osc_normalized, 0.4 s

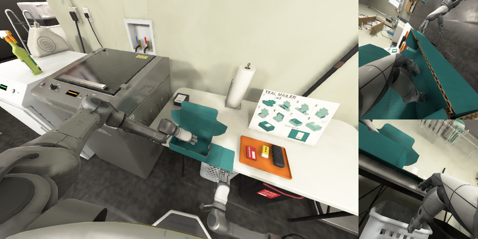R 441 -181 669, 87 -6 -49, 47 -23 85, 104, tips 9 -10 133, 25 113 135, 7 112 135, -11 113 131. L 604 48 762, 40 -13 -91, 16 98 -6, 59, tips 13 -14 134, 25 -88 135, 7 -88 135, -11 -89 131. Base. Head 11 46. Camera 130 16 1467, 68 13 -72, 19 -98 0

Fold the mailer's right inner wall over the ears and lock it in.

[-0.004, -0.011, 0.190, 0.008, 0.037, 0.027, -1.00, 0.000, 0.000, 0.000, 0.000, 0.000, 0.000, 0.000, 0.000, 0.000, 0.000, 0.000, 0.000, 0.000, 0.000, 0.000, 0.000, 0.000, 0.000, -0.19, 0.000, 0.000, 0.000, 0.000, 0.000, 0.000, 0.000, 0.000, 0.000, 0.000, 0.000, 0.000, 0.000, 0.000, 0.000, 0.000, 0.000]
